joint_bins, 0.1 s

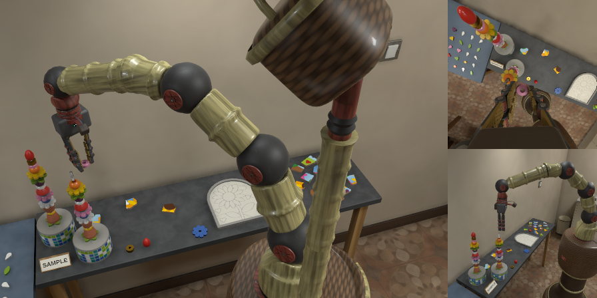R joints 12 24 21 65 -1 70 18, 703 -139 1148, -1 -1 -100, -49 -87 1, 29. Torso joints 265. Base. Camera -21 705 2047, 24 -73 -64, -95 -30 -1

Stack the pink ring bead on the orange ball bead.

125 133 126 123 128 131 131 37 128 128 128 128
